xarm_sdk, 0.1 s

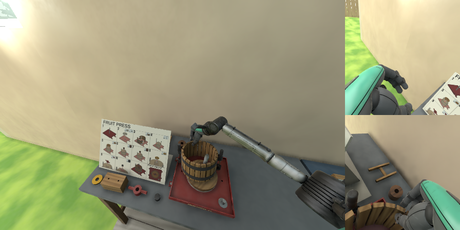R 534 -150 160, -13 21 -97, 97 22 -9, 0, tips 15 36 124, 16 56 125, 7 44 67, -10 40 59, -21 39 54. L 286 523 350, 58 -49 -65, -64 -77 1, 28, tips 15 -25 124, 24 -68 126, 6 -68 125, -10 -40 66, -22 -39 59. Base. Camera 93 -6 675, 81 -5 -58, -6 -100 0
right.set_servo_cartesian([533.6, -150.1, 159.6, -175.0, -13.4, 101.7])
right.set_gripper_position(0)
right.move_thumb(15.0, 35.8, 123.7)
right.move_index(16.0, 55.7, 125.4)
right.move_middle(6.6, 44.1, 67.2)
right.move_ring(-9.5, 40.0, 59.3)
right.move_little(-21.0, 39.4, 53.8)
left.set_servo_cartesian([285.9, 522.8, 349.6, 179.1, -49.5, -38.9])
left.set_gripper_position(245)
left.move_thumb(15.0, -25.4, 124.3)
left.move_index(23.7, -68.2, 125.6)
left.move_middle(6.2, -67.8, 125.1)
left.move_ring(-10.0, -40.4, 66.3)
left.move_little(-21.6, -39.0, 59.4)
base.move(0.0, 0.0, 0.0)

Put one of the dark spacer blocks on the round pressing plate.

right.set_servo_cartesian([532.2, -150.5, 161.3, -175.0, -13.4, 101.7])
right.set_gripper_position(2)
right.move_thumb(17.2, 55.1, 116.1)
right.move_index(20.0, 35.5, 116.6)
right.move_middle(6.6, 44.1, 64.6)
right.move_ring(-9.6, 40.6, 57.6)
right.move_little(-20.9, 40.4, 52.1)
left.set_servo_cartesian([285.8, 523.0, 349.5, 179.1, -49.5, -38.9])
left.set_gripper_position(249)
left.move_thumb(14.4, -24.8, 124.5)
left.move_index(23.7, -68.1, 125.6)
left.move_middle(5.5, -67.7, 124.8)
left.move_ring(-10.1, -40.3, 65.6)
left.move_little(-20.7, -39.1, 58.7)
base.move(0.1, 0.0, 0.0)
